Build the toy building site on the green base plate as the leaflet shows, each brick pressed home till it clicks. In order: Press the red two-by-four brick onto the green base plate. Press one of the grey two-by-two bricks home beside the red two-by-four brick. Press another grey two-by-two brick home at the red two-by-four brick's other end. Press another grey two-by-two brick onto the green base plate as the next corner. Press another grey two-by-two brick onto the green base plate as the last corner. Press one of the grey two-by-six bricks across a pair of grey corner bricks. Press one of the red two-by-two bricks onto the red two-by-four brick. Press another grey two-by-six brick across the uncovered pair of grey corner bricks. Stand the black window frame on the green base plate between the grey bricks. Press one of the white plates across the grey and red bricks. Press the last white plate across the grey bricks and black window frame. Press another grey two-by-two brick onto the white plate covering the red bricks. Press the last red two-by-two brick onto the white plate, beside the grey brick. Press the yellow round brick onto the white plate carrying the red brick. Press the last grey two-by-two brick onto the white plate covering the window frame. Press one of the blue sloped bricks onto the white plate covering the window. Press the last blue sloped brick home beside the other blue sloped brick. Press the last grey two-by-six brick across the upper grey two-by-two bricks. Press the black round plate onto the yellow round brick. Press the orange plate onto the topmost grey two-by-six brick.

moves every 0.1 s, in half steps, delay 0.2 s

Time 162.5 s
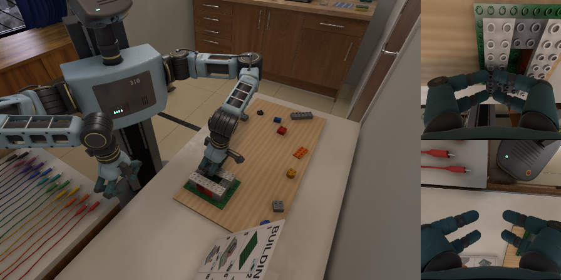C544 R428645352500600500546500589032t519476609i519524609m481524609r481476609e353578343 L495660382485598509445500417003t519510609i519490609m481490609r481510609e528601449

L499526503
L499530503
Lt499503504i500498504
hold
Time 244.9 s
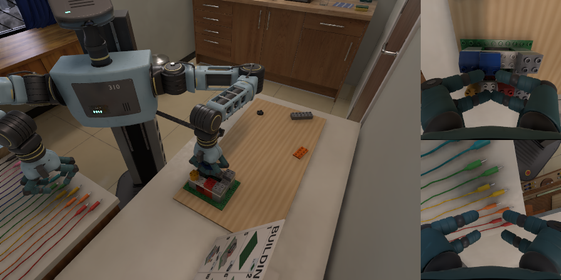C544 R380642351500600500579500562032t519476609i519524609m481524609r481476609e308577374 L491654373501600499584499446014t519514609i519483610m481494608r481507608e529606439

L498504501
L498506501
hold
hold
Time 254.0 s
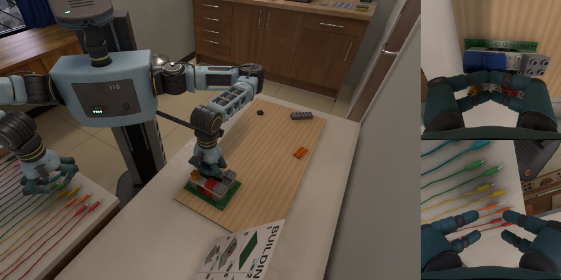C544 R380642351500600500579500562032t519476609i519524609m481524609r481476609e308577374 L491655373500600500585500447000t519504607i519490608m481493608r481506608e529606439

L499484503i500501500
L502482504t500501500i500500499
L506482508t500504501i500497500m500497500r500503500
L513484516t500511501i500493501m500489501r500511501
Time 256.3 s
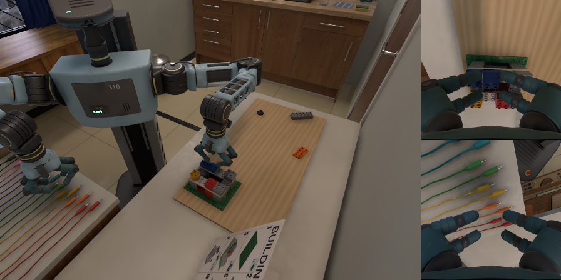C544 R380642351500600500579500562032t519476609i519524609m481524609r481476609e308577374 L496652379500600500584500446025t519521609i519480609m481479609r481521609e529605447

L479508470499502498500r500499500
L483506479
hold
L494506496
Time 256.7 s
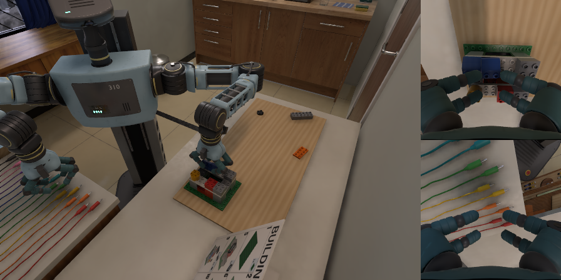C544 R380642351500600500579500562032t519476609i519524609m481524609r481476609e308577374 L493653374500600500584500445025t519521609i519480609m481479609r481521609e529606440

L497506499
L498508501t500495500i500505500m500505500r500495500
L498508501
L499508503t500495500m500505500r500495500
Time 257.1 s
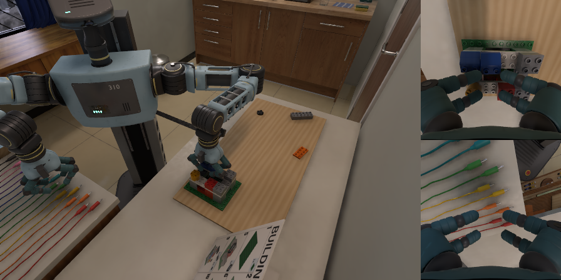C544 R380642351500600500579500562032t519476609i519524609m481524609r481476609e308577374 L492654372501600500583500445025t519521609i519480609m481479609r481520609e529606439

L499506503t500495500i500505500m500505500r500495500
L499504503t500495500i500505500m500505500r500495500
Lt500500499i500499500m500505500r500495500
Lt500500499i500499500m500505500r500495500
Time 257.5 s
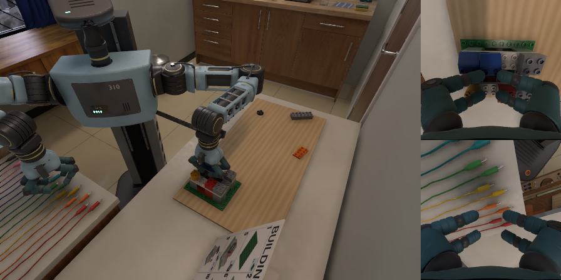C544 R380642351500600500579500562032t519476609i519524609m481524609r481476609e308577374 L492655372501600500583500445015t519515610i519485609m481485609r481514609e529606439

Lm500505500r500495500
Lm500505500r500495500
L499502503m500505500r500495500
Lm500500499r500500499
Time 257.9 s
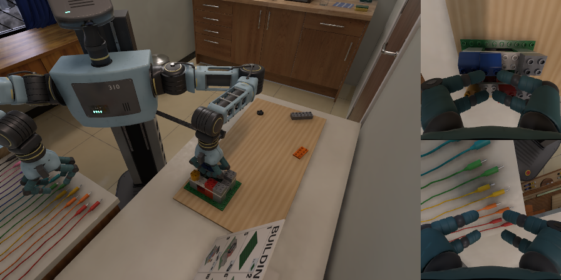C544 R380642351500600500579500562032t519476609i519524609m481524609r481476609e308577374 L492655372501600500583500445015t519515609i519484608m481491609r481508609e529607439

Lt500498499i500503499m500502498r500499498
L499502503500502500500r500498498
Lt500497499r500497498
L498502505i500503499
hold
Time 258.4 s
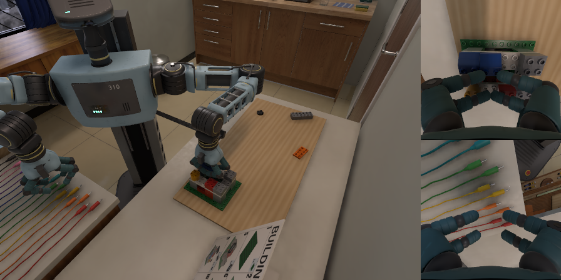C544 R380642351500600500579500562032t519476609i519524609m481524609r481476609e308577374 L492655373501600500583499445015t519515609i519485608m481493608r481506608e529607439

hold
hold
L500502504499500503500
L500506504
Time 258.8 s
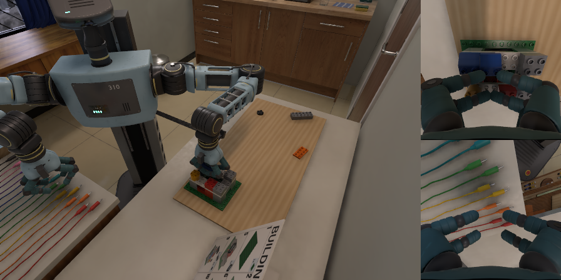C544 R380642351500600500579500562032t519476609i519524609m481524609r481476609e308577374 L492655373501600500583499444015t519515609i519485608m481493608r481506608e529606439

L500510504
L500514506
L500518506
L500520506
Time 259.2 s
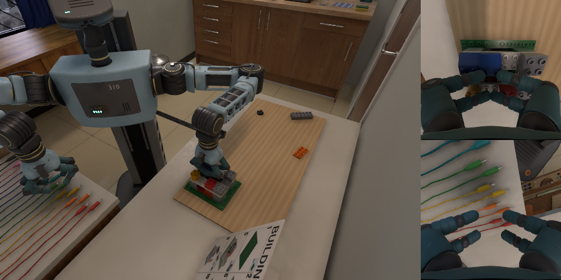C544 R380642351500600500579500562032t519476609i519524609m481524609r481476609e308577374 L492656373500600500583500444015t519515608i519484608m481493608r481506608e529607439

L500524504
L500526504
L500526504
hold
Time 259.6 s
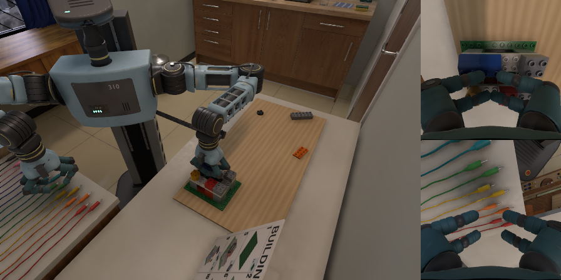C544 R380642351500600500579500562032t519476609i519524609m481524609r481476609e308577374 L492656373501600500583499444015t519515607i519484607m481493608r481506608e529607439

L500520504
L499516503
L499510503
L499504503
L496500502
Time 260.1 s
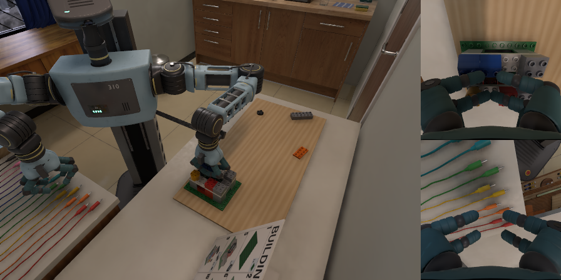C544 R380642351500600500579500562032t519476609i519524609m481524609r481476609e308577374 L492656373501600501583499444015t519515606i519484607m481493608r481506608e529607439

L496496502
L496494502
L496492502
hold
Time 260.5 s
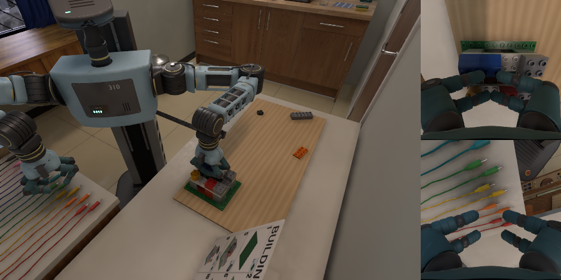C544 R380642351500600500579500562032t519476609i519524609m481524609r481476609e308577374 L492656373500600500583500444015t519515608i519484608m481493608r481506608e529607439

hold
L499496503
Lt500497498i500505498m500503499
hold
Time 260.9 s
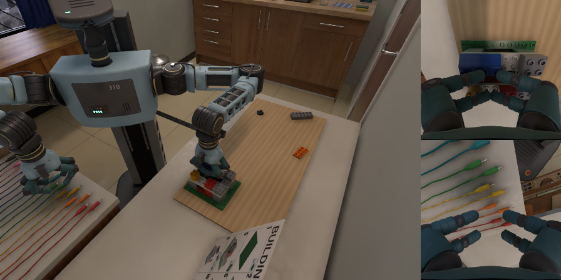C544 R380642351500600500579500562032t519476609i519524609m481524609r481476609e308577374 L492655373500600500583500444015t519515609i519484609m481493608r481506608e529607440

hold
L498500501t500498499i500504498m500502499r500498499
L498502501t500499499i500501499m500500499r500499499
L498504501t500501500i500499500m500499500r500501500
Lt500504500i500496500m500496500r500503500
L498498501t500506500i500494500m500495500r500505500
L501492502t500507500i500491500m500488500r500513500
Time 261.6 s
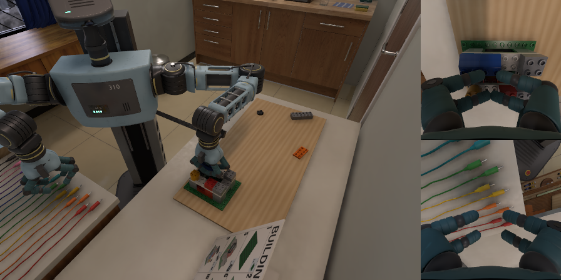C544 R380642351500600500579500562032t519476609i519524609m481524609r481476609e308577374 L492656373500600500583500444015t519515609i519484609m481492609r481507608e529607440

L499476503t500503500i500490500
L499460503i500493500m500492500
L498434501i500501500r500504500
L498418501i500504500
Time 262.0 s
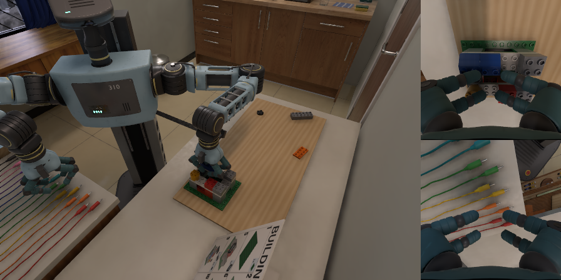C544 R380642351500600500579500562032t519476609i519524609m481524609r481476609e308577374 L492654373500600500583500444030t519521609i519475609m481482609r481518608e529606440

L499430503
L499454503m500499500
L499480503
hold
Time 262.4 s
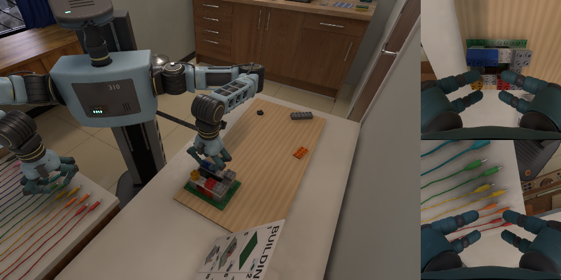C544 R380642351500600500579500562032t519476609i519524609m481524609r481476609e308577374 L492644373500600500583500444027t519521609i519478609m481480609r481520608e529605438

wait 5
L499500503
hold
hold
B499499505
B496497519
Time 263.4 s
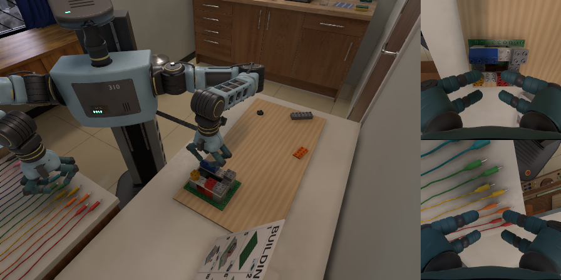C544 R380642351500600500579500562032t519476609i519524609m481524609r481476609e308577374 L492642373500600500583500444026t519521609i519479609m481479609r481520609e529605438

B492493538
B489490553
B487488559
B488489556
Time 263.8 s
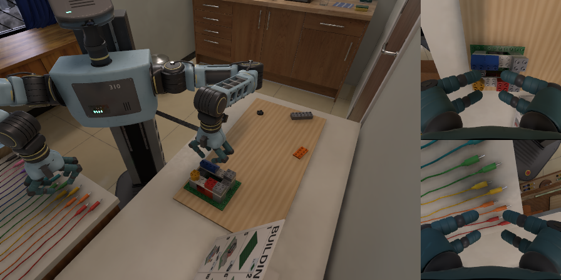C544 R386642352500600500574500567032t519476609i519524609m481524609r481476609e313577369 L495643381500600500587500450026t519521609i519479609m481479609r481520609e527605452

B490492544
B495496525
B500501514
B507506520
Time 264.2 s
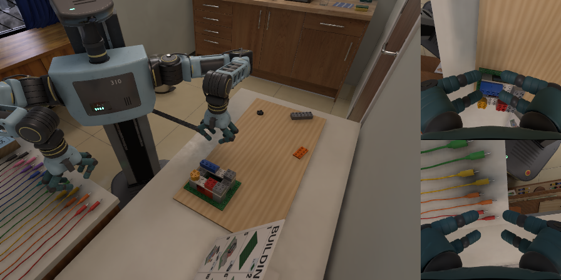C544 R395642355500600500564500577032t519476609i519524609m481524609r481476609e320577362 L499642400500600500593500463026t519521609i519479609m481479609r481520609e522605472

B513511538
B518515553
B519517558
B517515553
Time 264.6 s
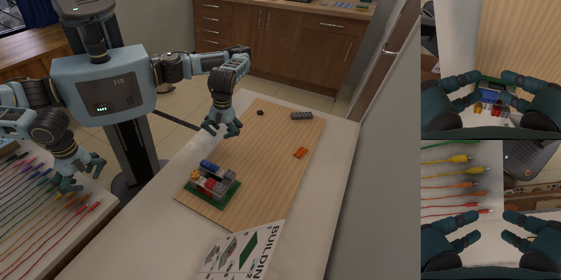C544 R406642353500600500557500582032t519476609i519524609m481524609r481476609e334577352 L507642406500600500595500470026t519521609i519479609m481479609r481520609e525605481

B513511539
B506505519
hold
hold
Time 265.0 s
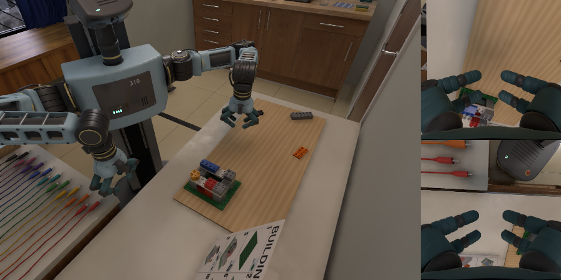C544 R429642352500600500546500589032t519476609i519524609m481524609r481476609e353577343 L521643418499600500599501483026t519521609i519479609m481479609r481520609e527605493

hold
hold
hold
hold
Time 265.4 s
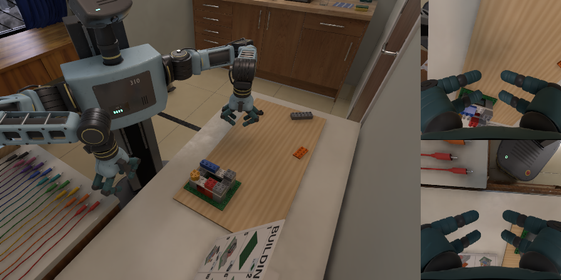C544 R427642352500600500546500589032t519476609i519524609m481524609r481476609e352577343 L520642418500600500599500483026t519521609i519479609m481479609r481520609e527605492

hold
L508502508500506500500t500503500i500497500m500497500r500504500
L524506516500512500500
L553514532500526500500
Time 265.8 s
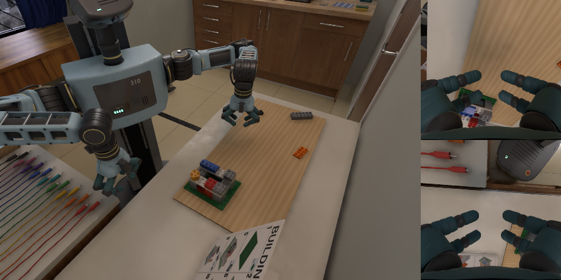C544 R428642352500600500546500589032t519476609i519524609m481524609r481476609e352577343 L520642418500600500599500483026t519521609i519479609m481479609r481520609e527605493

L579520549500540500500
L606528566499554498500i500499500
L626534577499564498500
L638536585499570498500
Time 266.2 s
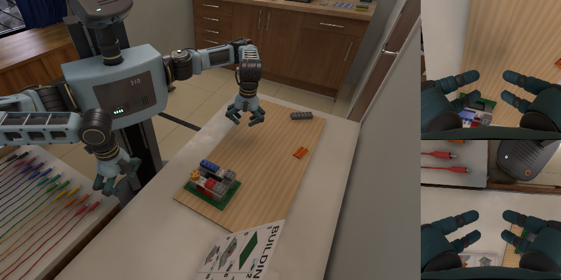C544 R428642352500600500546500589032t519476609i519524609m481524609r481476609e352577343 L528645423499600500595501470032t519524609i519476609m481476609r481524609e525605499

L644538589501572497500
L645538593501574497500
L645538593500574496500
L647538592500574496500
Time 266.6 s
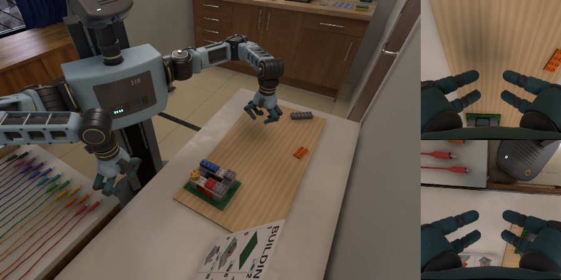C544 R428642352500600500546500589032t519476609i519524609m481524609r481476609e352577343 L549650435498600500579501439032t519524609i519476609m481476609r481524609e521605506

L647538592500574496500
L646538590500574496500
L645538591500574496500
L635536584500570496500
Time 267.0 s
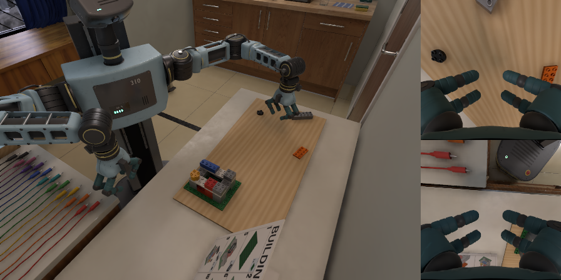C544 R428642352500600500546500589032t519476609i519524609m481524609r481476609e352577343 L571656448499600500550500414032t519524609i519476609m481476609r481524609e521605505

L621532577500562496500
L595524560500548496500
L566516544501534497500
L539510525501522497500
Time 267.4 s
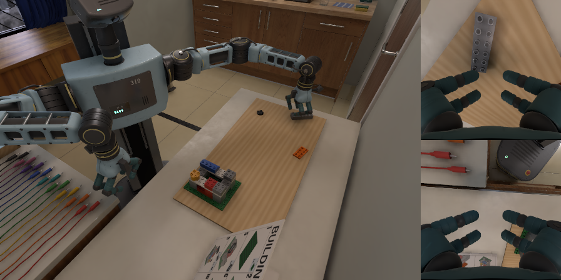C544 R428642352500600500546500589032t519476609i519524609m481524609r481476609e352577343 L592662460499600500517500401032t519524609i519476609m481476609r481524609e526607497

L518504512
hold
hold
hold
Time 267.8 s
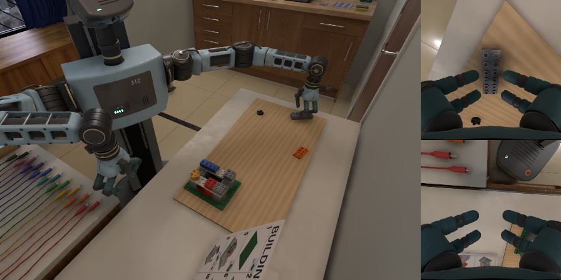C544 R428642352500600500546500589032t519476609i519524609m481524609r481476609e352577343 L598664465499600500505500400032t519524609i519476609m481476609r481524609e527608493

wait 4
L497496499
hold
hold
hold
L494506500
L490516502499498498500
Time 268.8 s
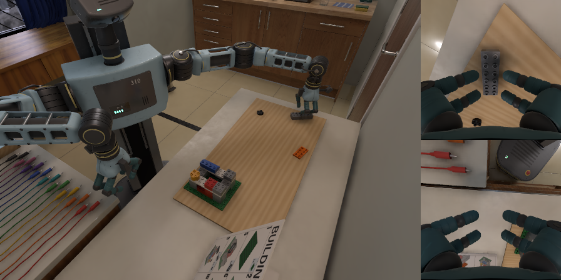C544 R428642352500600500546500589032t519476609i519524609m481524609r481476609e352577343 L598663464500600500505500400032t519524609i519476609m481476609r481524609e527608493

L490526502
L493530503t500494500i500506500m500506500r500494500
L496526502t500498500i500502500m500501500r500498500
L498520501t500497498i500505498m500505498r500495498
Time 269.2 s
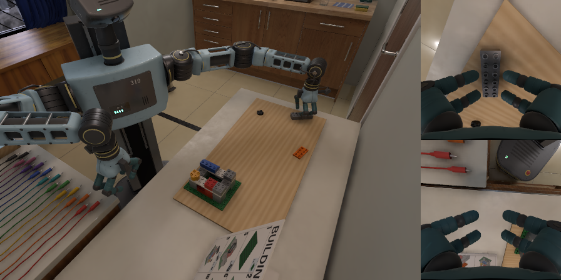C544 R428642352500600500546500589032t519476609i519524609m481524609r481476609e352577343 L598667464500600500505500400030t519523609i519477609m481477609r481523609e527608494

L498512501t500495500i500505500m500505500r500496500
L498506501t500495500
L498502501500500500500t500496501i500504501m500504501r500496501
L498502501t500501500i500499500m500499500r500498501
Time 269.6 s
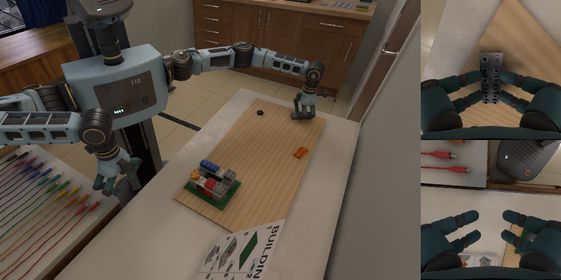C544 R428642352500600500546500589032t519476609i519524609m481524609r481476609e352577343 L598669464500600500506500400020t519518609i519482609m481482609r481518608e527609494

Lt500497498i500504498m500504498r500497498
L498502501t500495496i500508495m500508495r500492495
L498498501t500493495i500511493m500511493r500490493
L498492501
L496476500
L491456495500498500500
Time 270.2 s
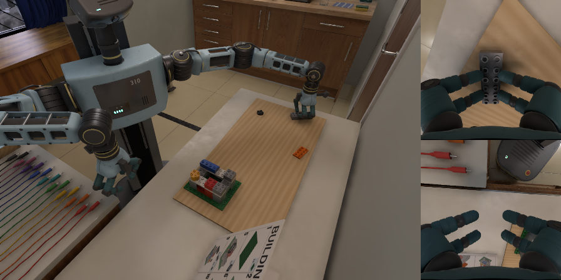C544 R428642352500600500546500589032t519476609i519524609m481524609r481476609e352577343 L598669464500600500506500400020t519518609i519482609m481482609r481518609e527609494

L475420478500494500500
L457394455500488500500
L429394424500480500500
L405410397500474500500
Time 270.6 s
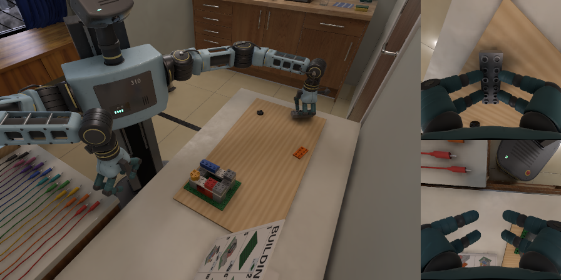C544 R428642352500600500546500589032t519476609i519524609m481524609r481476609e352577343 L596663463500600500507500400020t519518609i519482609m481482609r481518609e526607496

L384442379500468500500
L374466366500466500500
L368486362499464503500
L367494359499462503500
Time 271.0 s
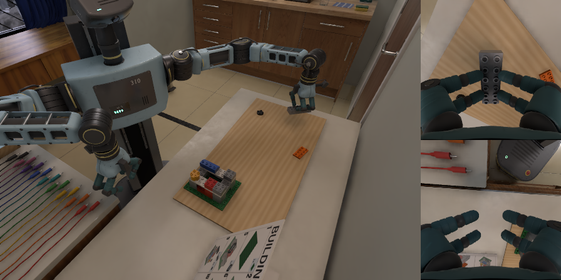C544 R428642352500600500546500589032t519476609i519524609m481524609r481476609e352577343 L583650448501600500520500402020t519518609i519482609m481482609r481518609e525606498

L364498357499462503500
L364500357499462503500
L364500357499464503500e528512421
L364500357499464503500e528510406
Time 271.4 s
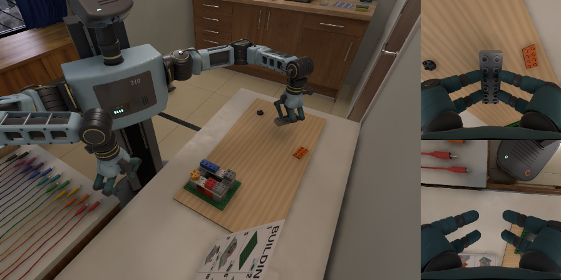C544 R428642352500600500546500589032t519476609i519524609m481524609r481476609e352577343 L564649427501600500538500408020t519518609i519482609m481482609r481518609e528607492

L364500357499462503500
L366500357499462503500
L366500357498462501500
L366500357498464501500
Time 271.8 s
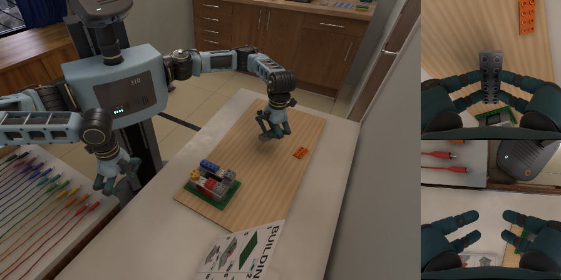C544 R428642352500600500546500589032t519476609i519524609m481524609r481476609e352577343 L544649406501600501555500417020t519518609i519482609m481482609r481518609e531609477

L364500357498464501500
L365500359498464501500
L372500365498464501500
L381498377498468501500
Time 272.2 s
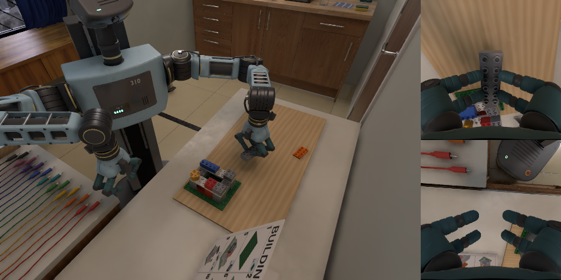C544 R428642352500600500546500589032t519476609i519524609m481524609r481476609e352577343 L525649385501600501570500429020t519518609i519482609m481482609r481518609e531611456

L404498401498474501500
L431500429498480501500
L459500459
hold
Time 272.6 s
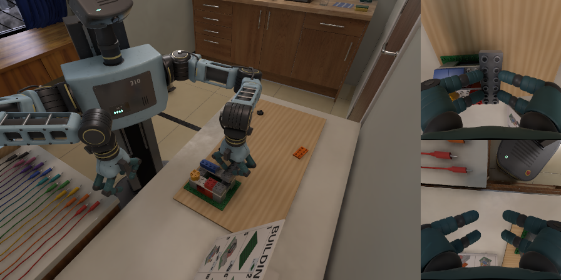C544 R428642352500600500546500589032t519476609i519524609m481524609r481476609e352577343 L508649367500600501581500441020t519518609i519482609m481482609r481518609e525611438

L491498493
hold
hold
hold
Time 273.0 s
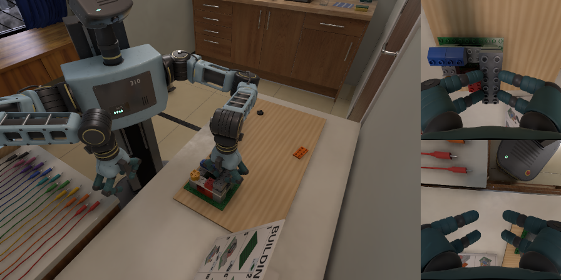C544 R428642352500600500546500589032t519476609i519524609m481524609r481476609e352577343 L504649363500600500583500444020t519518609i519482609m481482609r481518609e523611435

hold
hold
L501500502
L502500504
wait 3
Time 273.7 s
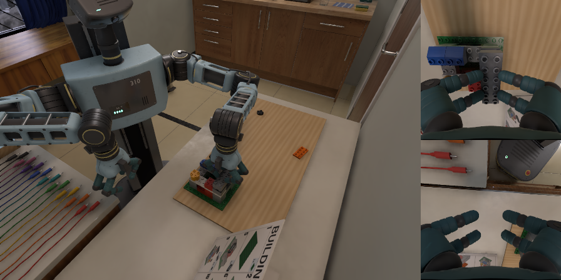C544 R428642352500600500546500589032t519476609i519524609m481524609r481476609e352577343 L504649363500600500583500444020t519518609i519482609m481482609r481518609e523611435

hold
L498504501
L496506502
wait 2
L499502503
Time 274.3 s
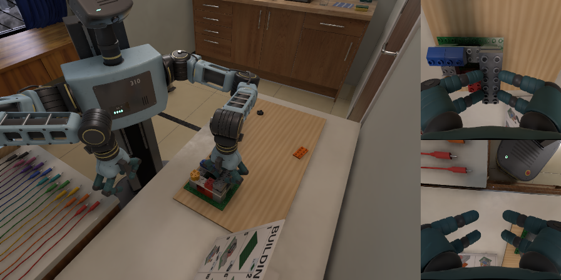C544 R428642352500600500546500589032t519476609i519524609m481524609r481476609e352577343 L504650363500600500583500444020t519518609i519482609m481482609r481518609e523611435

hold
hold
hold
hold
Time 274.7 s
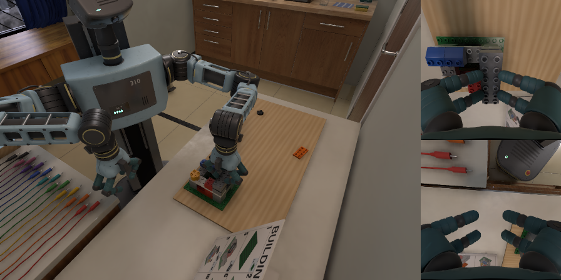C544 R428642352500600500546500589032t519476609i519524609m481524609r481476609e352577343 L504650363500600500583500444020t519518609i519482609m481482609r481518609e523612435

hold
L499502503
L499504503
L499508503
L499510503
L501512502
L501516502
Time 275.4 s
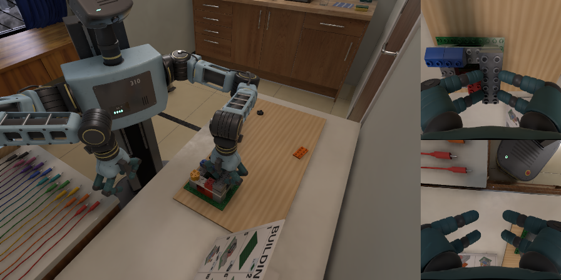C544 R428642352500600500546500589032t519476609i519524609m481524609r481476609e352577343 L504651363500600500583500444020t519518609i519482609m481482609r481518609e523612435

L501522502
L501526502
L501530502
L501532502
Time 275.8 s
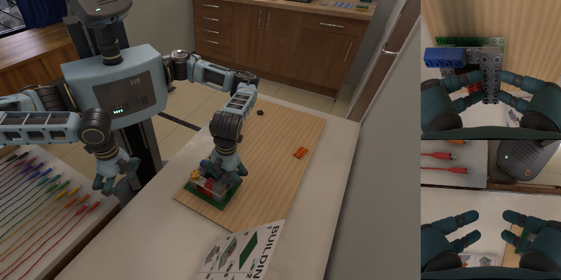C544 R427642352500600500546500589032t519476609i519524609m481524609r481476609e352577343 L504651363500600499583499444020t519518608i519482608m481482608r481518608e523612435

L501528502
hold
L501522502503500501500
L501516502
